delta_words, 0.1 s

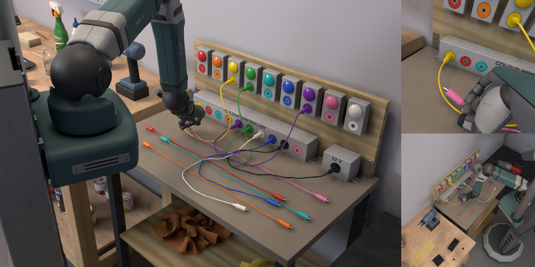R -47 769 1346, -26 91 33, 80 0 61, 0, tips 17 39 106, 19 54 108, 6 44 63. Base. Camera 1656, 0 51 86, 100 1 0

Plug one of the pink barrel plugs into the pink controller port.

R right 3 up 14 near 2 cw 3 tipleft 2t500504498i501496498m500500500
